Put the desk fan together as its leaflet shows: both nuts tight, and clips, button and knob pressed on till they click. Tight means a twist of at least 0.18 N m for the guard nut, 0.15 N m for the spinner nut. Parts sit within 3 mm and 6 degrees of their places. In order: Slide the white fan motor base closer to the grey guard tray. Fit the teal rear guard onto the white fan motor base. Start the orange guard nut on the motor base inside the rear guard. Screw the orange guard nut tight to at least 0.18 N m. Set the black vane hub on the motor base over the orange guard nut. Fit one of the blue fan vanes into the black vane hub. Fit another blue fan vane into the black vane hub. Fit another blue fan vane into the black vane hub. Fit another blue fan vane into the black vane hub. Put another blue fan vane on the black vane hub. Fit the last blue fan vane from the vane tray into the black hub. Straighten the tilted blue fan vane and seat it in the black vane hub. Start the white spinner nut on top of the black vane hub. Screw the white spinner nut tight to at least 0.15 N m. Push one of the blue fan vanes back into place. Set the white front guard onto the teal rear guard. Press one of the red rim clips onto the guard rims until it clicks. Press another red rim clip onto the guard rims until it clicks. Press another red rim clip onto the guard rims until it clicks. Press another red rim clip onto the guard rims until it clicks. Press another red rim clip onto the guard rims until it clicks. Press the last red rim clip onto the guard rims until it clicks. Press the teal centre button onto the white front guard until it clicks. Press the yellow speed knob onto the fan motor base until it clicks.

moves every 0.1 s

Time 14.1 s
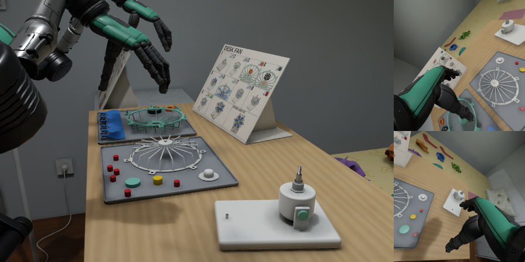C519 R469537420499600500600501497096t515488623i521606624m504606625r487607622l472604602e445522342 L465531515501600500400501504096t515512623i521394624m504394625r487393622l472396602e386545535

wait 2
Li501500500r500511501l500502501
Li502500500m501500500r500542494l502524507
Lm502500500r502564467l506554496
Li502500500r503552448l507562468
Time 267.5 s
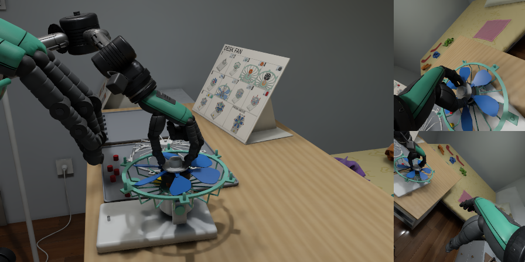C519 R463528318500600500591500540096t515488623i521606624m504606625r487607622l472604602e395526252 L489572412500600499401500485036t515478625i524428626m507428625r490460566l478460559e429518486

L500500499502442500500t500494500i500506500m500505500e537485454
L500499499502443500500e533486452
L500499499502460500500t500495500i500506500m500505500
L500498500502482500500t500495500i500506500m500505500
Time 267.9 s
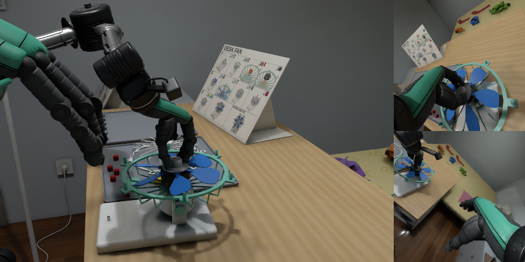C519 R463528317500600500591500540096t515488623i521606624m504606625r487607622l472604602e395526252 L490572411500600500437500422025t515473625i524434626m506433625r490460566l479461560e441514469

Lt500495500i500506500m500504500
Lt499500500i500506500m500499500
Lt500494498i499503499m500502499l500500499
Lt500488496i498505498m500505498r500500497l500500498
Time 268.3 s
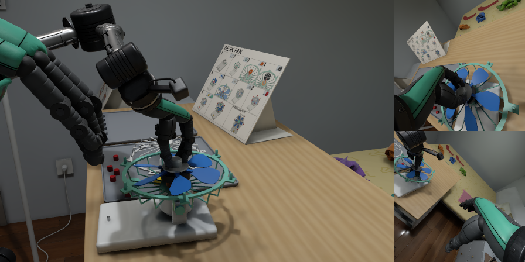C519 R463528318500600500591500540096t515488623i521606624m504606625r487607622l472604602e395526252 L490572412500600501440500420022t515472625i525437626m507434625r490460566l479461560e441514468

L499500500500509500500t500491497i499503498m500504499l501500497
L499499500500530500500t500491498i499505498r500500497e484497524
L499499501499549500500t501490497i499506498m499504498r500500497l501499497
L499499501499557500500t501488497i499507498m499505498r500500497e465506545
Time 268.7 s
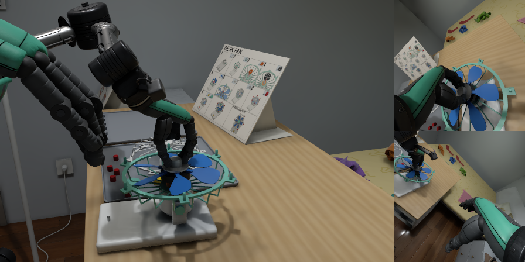C519 R463528317500600500591500540096t515488623i521606624m504606625r487607622l472604602e395526252 L490572411500600501414500448020t516470624i524437625m506435625r490460563l480461557e436514476

L499499501499558500500t501486496m500506498r500500497l500500498
L500499501500559500500t500485495i498508497m500506498r500500497l500500498
L500499501499557500500t499484495i498509497l500500498e468514529
L500499501499553500500r500499497l500499498
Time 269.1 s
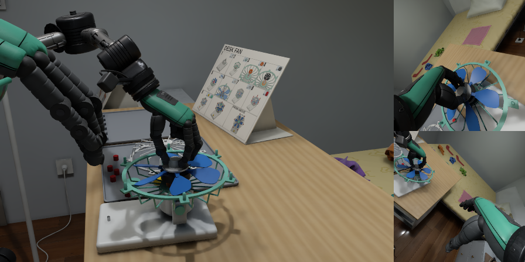C519 R463528318500600500591500540096t515488623i521606624m504606625r487607622l472604602e395526252 L489572411499600501404499528018t517470624i524437625m506435625r491460559l479460554e423519491

L501499501498549500500l500499498
L501499501498547500500
L501499501498546500500m500507498r499499499l500499499
L502499501499548500500
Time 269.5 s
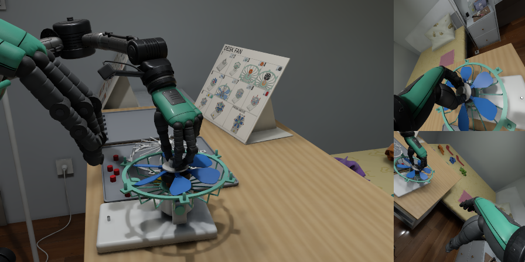C519 R463528318500600500591500540096t515488623i521606624m504606625r487607622l472604602e395526252 L489572412500600500443500582018t516470624i524437625m506435625r490459557l479459552e420523494

L502499501499553500500
L502499500499557500500r500498499l500499499
L502499500499559501500
L502499499499559501500
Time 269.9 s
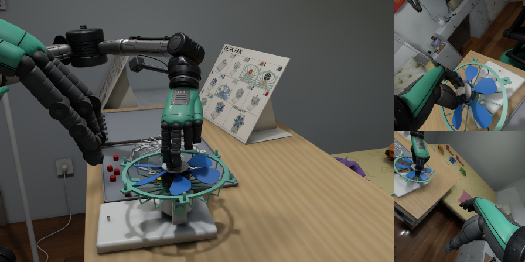C519 R462528318500600500591500540096t515488623i521606624m504606625r487607622l472604602e395526252 L490572412501600500518500598018t516469624i524437625m506435625r490457556l478458551e432528485

L502499499499559501500e538501455
L501499499499559501500t499491498i499505499m500504499e534494452
L501499498500559501500t500499500i500501500m500501500
L501498498500541501500t500501500i500499500m500499500
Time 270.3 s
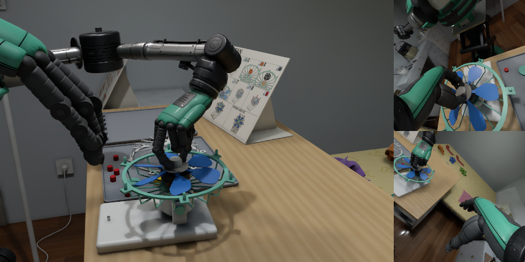C519 R463528318500600500591500540096t515488623i521606624m504606625r487607622l472604602e395526252 L490572412500600499585501553019t517470624i524436626m506435625r490457556l478458551e445528466

L500499499501499500500t500501500i500499500m500498500
L500499500501461500500t499501500i500498500m500497500e484499530
L499499501501445500500t499502500m500497500
L499499501500442500500t499506500i499494499m500495500r500502502l500501502e466498547
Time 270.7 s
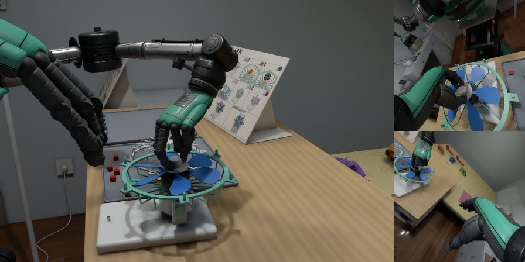C519 R463528318500600500591500540096t515488623i521606624m504606625r487607622l472604602e395526252 L490572412500600500564500577025t516473624i524434626m506432625r490457556l478458551e441528473

L499499500500442499500t499506500r500501504l500501503
L499499500499442499500r500503505l501502506
L499499500499443499500i500498500r500501506l500501504e464493532
L499499501499445500500m501499500r500500504
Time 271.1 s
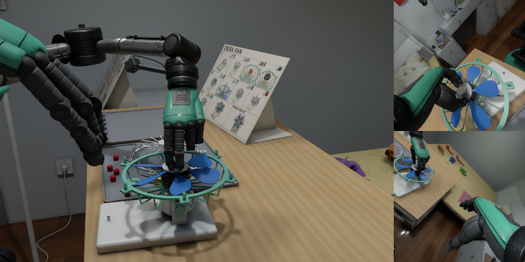C519 R463528318500600500591500540096t515488623i521606624m504606625r487607622l472604602e395526252 L490572412500600500487500599035t515478624i523428625m506428625r490460561l478460556e427526489

L499499500499449499500r500500504l500500502
L499499499500452499500r500500502
L499499499500453499500r500500502e492486503
L500499499500453499500l500500501
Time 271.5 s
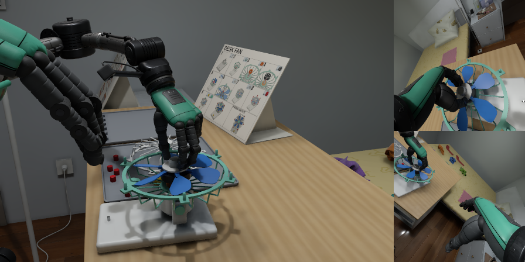C519 R463528318500600500591500540096t515488623i521606624m504606625r487607622l472604602e395526252 L489572412500600500426500567036t515478624i524428625m507428625r490460565l478460558e419522494

L500499500500452499500r500500501e509496493
L500500500501448499500
L500500499501444500500l501500501
L501499498501442499500l501501501
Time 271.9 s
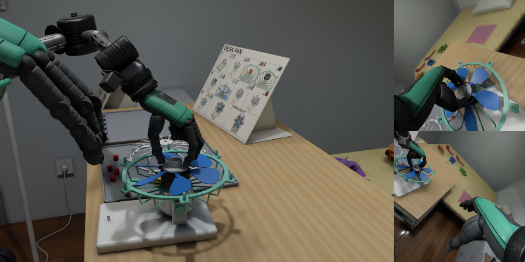C519 R463528318500600500591500540096t515488623i521606624m504606625r487607622l472604602e395526252 L489572412500600499400500501036t515478624i524428625m507428625r490460566l478460559e426519489

L501499499501442499500t500496500i500503500m500504500e538488459
L501499499502442500500t500495500i500504500m500505500
L500499500502449500500t500495500e530490456
L499499499502470500500t500495500i500504500m500505500
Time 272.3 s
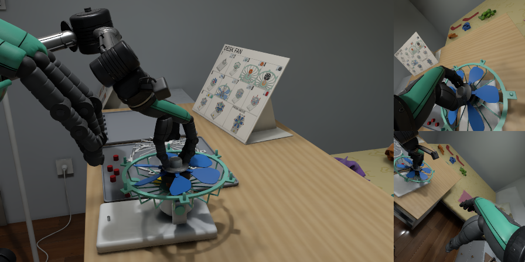C519 R463528317500600500591500540096t515488623i521606624m504606625r487607622l472604602e396526252 L490572411500600500430500429027t515474624i524431625m507432625r490460566l479461559e440516472

L499499500502489500500t500496500i500504500m500505500
L499500501501498501500t499496500i500504500m500505500
Lt499500500i500504500m499500500
L500500500500507501500t500498499i500499500m500502499
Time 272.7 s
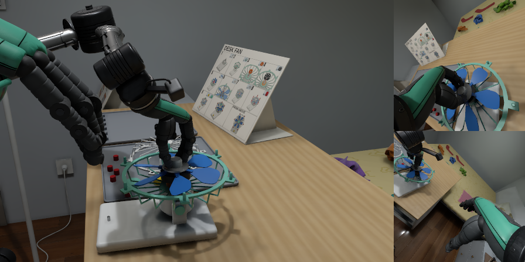C519 R463528318500600500591500540096t515488623i521606624m504606625r487607622l472604602e395526252 L490572412500600501437501422022t515472625i524435625m507435626r490460566l479461559e441515469

L500500500500528501500t500491497i500502499m500504498r500500499l500500499e486500521
L500499501499547501500t501484495i499505498m500507497r500500497l500500497
L500499502499557500500i499507498m499508497l501500497e465506544
L500499502499558500500t501484495i499507498m499508497r500500497
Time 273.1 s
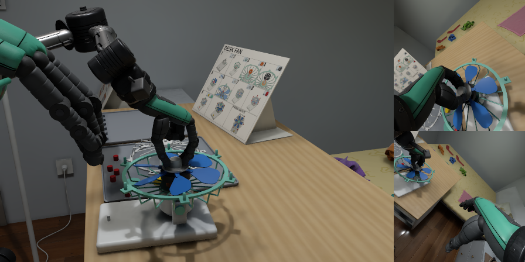C519 R462528318500600500591500540096t515488623i521606624m504606625r487607622l472604602e395526252 L489572411499600501405499468019t516470624i524435625m506436625r490460564l479461557e433516482

L500498502499557500500r500500497l501499498
L500498501498555500500l500500498e469513527
L501499501498552499500t499484495r500500497l500500498
L501499501498549499500r500500497l500500498
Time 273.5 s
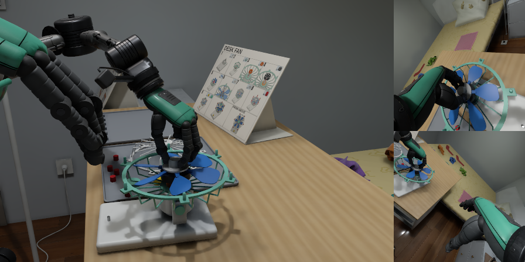C519 R463528318500600500591500540096t515488623i521606624m504606625r487607622l472604602e395526252 L489572412499600500407499537019t517470624i524436625m505437625r490460561l479461555e421521493

L501498501498547500500
L502498501499547500500t498485495r500499497l500499498
L502498501499548500500
L502499501499552500500
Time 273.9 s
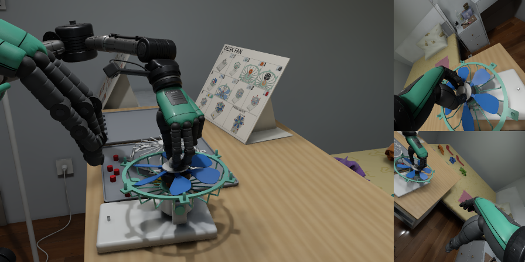C519 R463528318500600500591500540096t515488623i521606624m504606625r487607622l472604602e395526252 L490572412500600500458500591018t517469624i524435625m505436625r491459557l479460552e422525493

L502499500498556501500t497485496i499508498r499499499l500499499
L502498500498558501500
L501498499499558501500
L501499499499559501500i498508498r500498499l500499499e538500455
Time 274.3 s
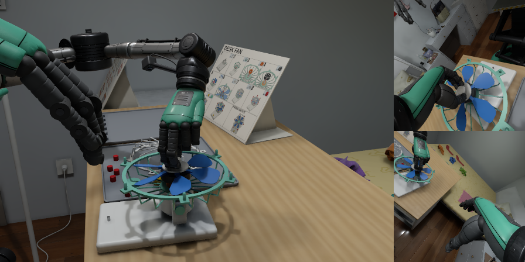C519 R463528318500600500591500540096t515488623i521606624m504606625r487607622l472604602e395526252 L490572412500600499537501593018t517469624i525435625m505436625r490458556l478459551e435530481

L501499498499559501500t498490497i498506498m501506498r500499499
L501498498500559501500t500497499i500501499m500502499r500501500l500501500e530493449
L500498498500548501500t501501500i501499500m500499500r500501501l500501501e520488459
L500498499501508500500t500501500i501499500e504488491
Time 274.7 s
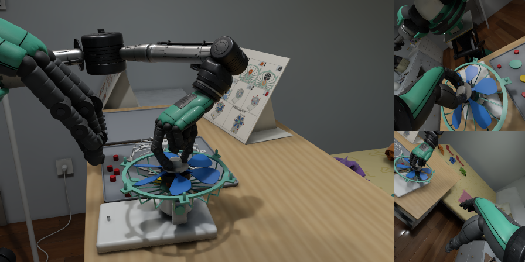C519 R463528318500600500591500540096t515488623i521606624m504606625r487607622l472604602e395526252 L491572412499600498592502540020t517470624i525434625m506435625r490459556l478459551e447527462

L499499500501468500500t500502500i500498500m500498500
L498499502501447500500t499502500i499498500m500497500
L498499502500442501500t500507500i499494500m500494500r500501502l501500501
L499499501500441500500t499507500i499496500r500500504l500500503e464499546
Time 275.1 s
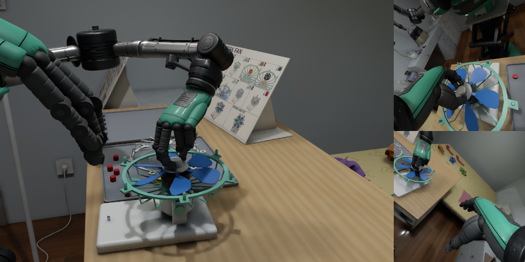C519 R463528318500600500591500540096t515488623i521606624m504606625r487607622l472604602e395526252 L490572412500600500562500578025t516472624i524432625m506433625r490458557l478459552e439527476

L499499499500442500500t499505500r500501503l501501503
L499499499500442500500r500499504l500501502
L499499500499443500500m501499500r500500504l501502503e464490529
L498499500499447499500l501501503
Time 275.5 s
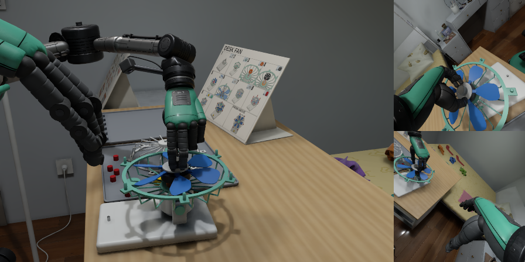C519 R463528317500600500591500540096t515488623i521606624m504606625r487607622l472604602e395526252 L490572412500600500484500599035t516478624i524428625m506428625r490459561l478460555e425525491

L498499499500451499500l501501503
L499500499500453500500r500500502
L500499499500453499500l500500502
L500499499501453499500
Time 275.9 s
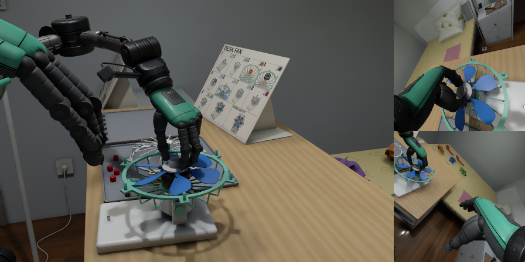C519 R463528318500600500591500540096t515488623i521606624m504606625r487607622l472604602e395526252 L490572412500600499419500559035t515478624i524428625m507428625r490459565l479461558e419521494

L500499499501450499500r500501501
L500499499501447500500
L500499499501444500500e533485469
L500500499501442500500t500498500i500501500m500503500
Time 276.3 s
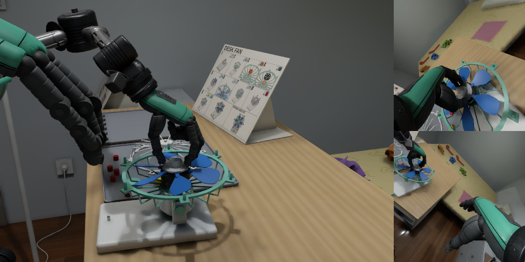C519 R463528318500600500591500540096t515488623i521606624m504606625r487607622l472604602e395526252 L489572412499600499401499489035t515478624i524428625m507428625r490460566l479461559e428516486

L501500499502442500500t500495500i500504500m500505500e537486455
L500499499502446500500m500505500
L499499499502465500500t499496500i500504500m500505500
L498500499502486500500t499496500i500504500m500505500
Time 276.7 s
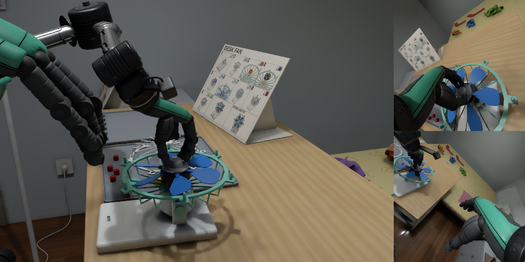C519 R463528317500600500591500540096t515488623i521606624m504606625r487607622l472604602e395526252 L490572412500600500431500427026t515474624i524432625m507433625r490460566l479461559e440513471

Lt500496500m500505500
Lt500496500i500504500m500501500
L500500500500504501500t500501500i500504501
L500500500500522501500i500501500
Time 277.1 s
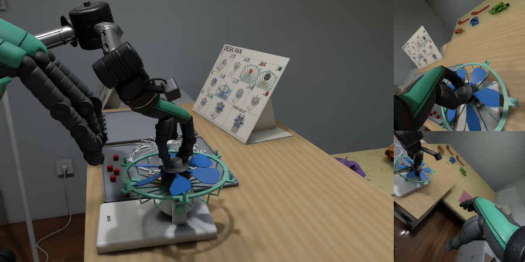C519 R463528318500600500591500540096t515488623i521606624m504606625r487607622l472604602e395526252 L490572412500600501433500426022t515472625i524435625m507435626r490460566l479461559e440513470

L500500501500542500500t500493498i499501499m500505498r500500499e477502532
L500500502499554500500t501485496i499503498m499509497r500500497l500500498
L499500501499557500500t501481495i499507498m499510497l501500497
L500499501499557500500m499508497r500500497e465515536
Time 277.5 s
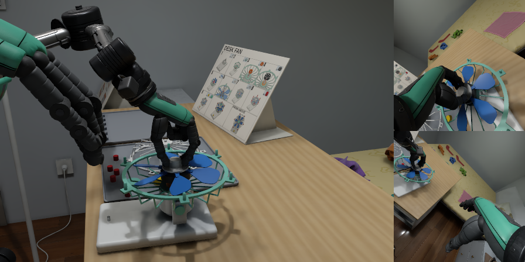C519 R462528318500600500591500540096t515488623i521606624m504606625r487607622l472604602e395526252 L490572412499600501401499487019t516471624i523436625m506437625r490460564l479461558e429516485

L500499501499556500500i499508498r500500497l501499497
L500499501499552500500r500500497
L501499501498549500500t499484495r500500497l500500498e486508511
L501499501498548500500r500500497l500500498
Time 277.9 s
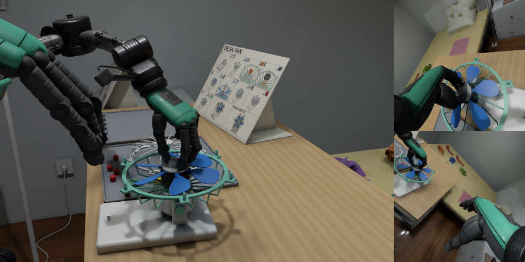C519 R463528318500600500591500540096t515488623i521606624m504606625r487607622l472604602e395526252 L489572412500600501414499551018t517470624i524436625m505437625r490460561l479460555e420521494

L501499501498547500500
L502499501498548500500t498484495r500499498l500499498e514517493
L502499501499551500500
L502499501499555500500
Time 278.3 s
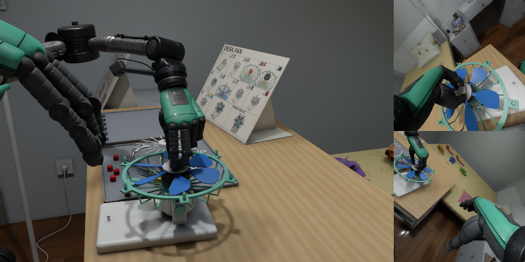C519 R462528318500600500591500540096t515488623i521606624m504606625r487607622l472604602e396526252 L490572412500600500474500597018t517470624i524436625m505437625r490459558l479460552e425526491

L502499500499557501500t497485495m501508497r499499499l500499499
L502499500499557501500e538505462
L501499500499556501500
L501499499499556501500t498490497i499505498m500506497e533496454
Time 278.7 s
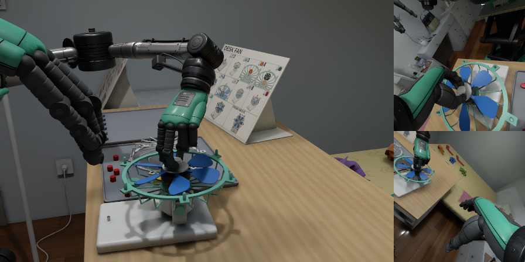C519 R463528318500600500591500540096t515488623i521606624m504606625r487607622l472604602e396526252 L490572412500600499552500586018t516469624i524436625m506436626r490459557l478459552e438529477

L501499499499557501500t500498499i500501499m499502499
L501499499500543500500t501501500i500499500m499500500
L500499499501502501500t501502500i500499500m500499500e502497496
L500499501501464500500t500502500i500499500m500498500e484497529
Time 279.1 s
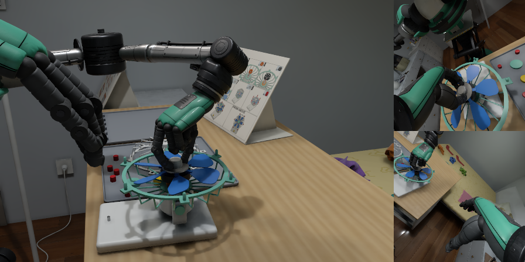C519 R463528317500600500591500540096t515488623i521606624m504606625r487607622l472604602e395526252 L491572412499600499586501551022t517471624i524433625m506435626r490459557l478459552e445528465

L499499502500445500500t500502500i499498500m500497500
L499499501500441500500t499506500i499494500m500493500r500500502l500501502e466499547
L499499500500441500500t499506500i499494500r500501504l500500503
L499499500500442500500t499505500i500497500l500501503
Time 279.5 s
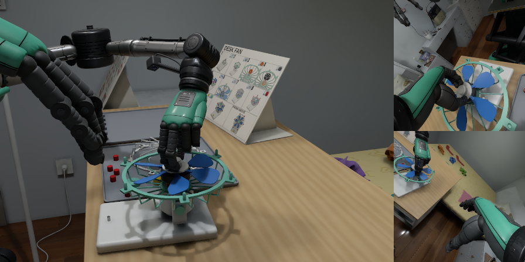C519 R463528318500600500591500540096t515488623i521606624m504606625r487607622l472604602e396526252 L491572412500600500523500597032t516476624i523428625m506429626r490459559l478459553e433527483

L498498500500444499500t499502500r500501506l501503503e464492531
L498499500499446499500l501502503
L499499499499449499500r500500504l501501503
L499500499500451499500
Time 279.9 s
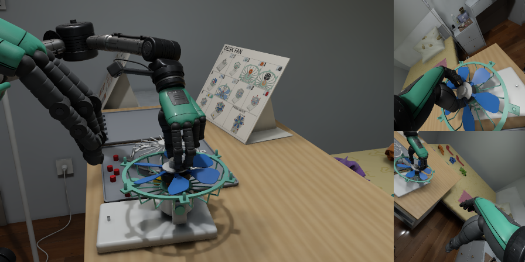C519 R462528318500600500591500540096t515488623i521606624m504606625r487607622l472604602e395526252 L490572412500600500449500586035t515478624i524428625m506428626r490460565l479461557e421524493

L500499499500453499500l500500502e493488503
L499499499500453499500r500500501
L499499499501452499500
L500499499501448500500
